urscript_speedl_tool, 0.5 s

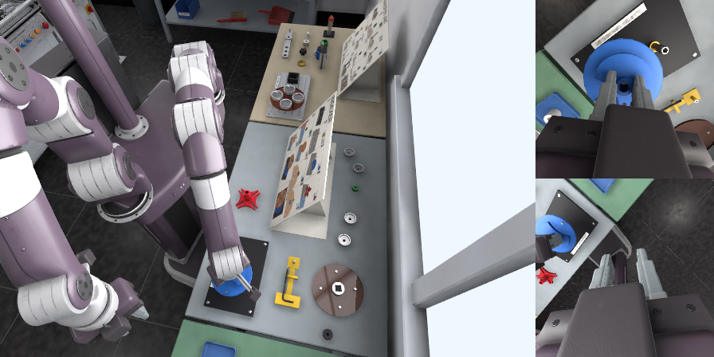R -280 612 83, 1 100 -1, -75 0 -66, 33. L -129 809 228, -12 98 17, 83 1 55, 23. Base. Camera 1737, -3 84 55, 100 3 0

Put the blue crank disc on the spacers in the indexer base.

speedl(in_tool([0.000, 0.000, 0.000, 0.00, 0.00, 0.00]), a=5) # right
rq_move(166) # right
speedl(in_tool([-0.008, 0.006, 0.054, -0.02, -0.01, 0.03]), a=5) # left
rq_move(254) # left
set_base([0.000, 0.000, 0.000])
